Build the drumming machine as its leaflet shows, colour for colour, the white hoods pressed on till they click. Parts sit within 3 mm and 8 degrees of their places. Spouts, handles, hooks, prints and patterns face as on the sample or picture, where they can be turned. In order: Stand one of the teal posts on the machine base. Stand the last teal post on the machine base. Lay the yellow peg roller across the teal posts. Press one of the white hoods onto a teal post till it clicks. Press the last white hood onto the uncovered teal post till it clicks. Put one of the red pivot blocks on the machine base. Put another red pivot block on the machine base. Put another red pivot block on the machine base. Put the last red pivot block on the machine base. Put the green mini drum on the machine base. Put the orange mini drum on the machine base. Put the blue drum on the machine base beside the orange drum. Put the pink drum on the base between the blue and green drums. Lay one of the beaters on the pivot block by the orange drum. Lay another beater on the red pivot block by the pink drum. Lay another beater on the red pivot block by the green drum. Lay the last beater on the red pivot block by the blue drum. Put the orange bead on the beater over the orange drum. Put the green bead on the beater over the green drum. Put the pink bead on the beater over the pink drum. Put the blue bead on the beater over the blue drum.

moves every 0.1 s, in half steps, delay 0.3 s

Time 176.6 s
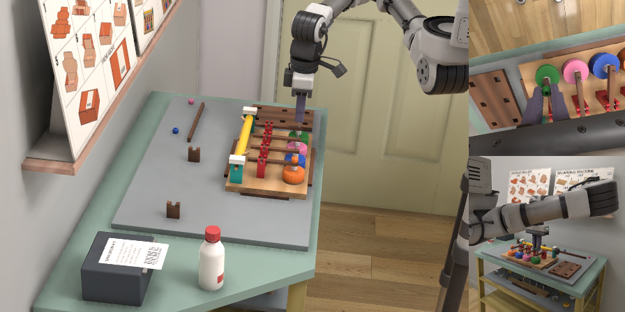C530 R548714666500600501487501401014e600649739

R497510501
R499512502
R500512500
R498512499
R498512499
R500512500
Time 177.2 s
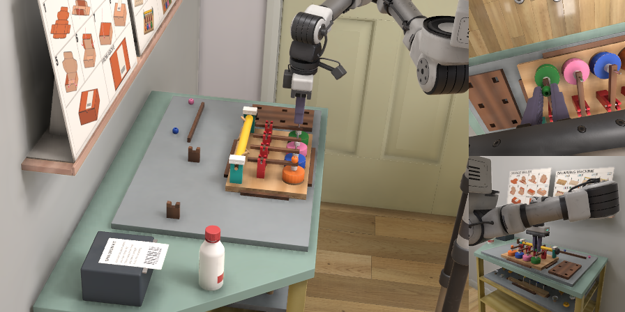C530 R548716666500600499487499401014e600650740

R500512500
R500510500
hold
hold
hold
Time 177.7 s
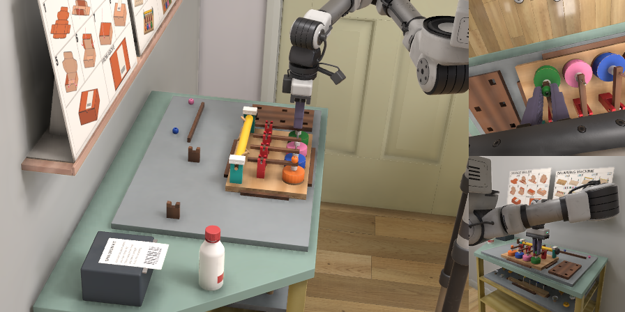C530 R548719666500600500487500401014e600652740

R501500498500500500515
hold
R500500500
hold
hold
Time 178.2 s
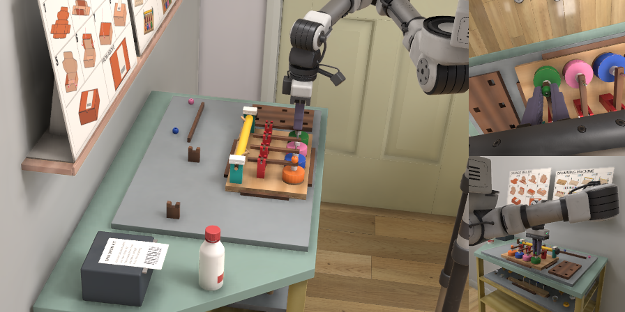C530 R548719666500600500487500401014e600652740

hold
R500498500
R500482500
R498464499500498500500
R491456508501486498500
R482460517501472498500
R470472526499462496500
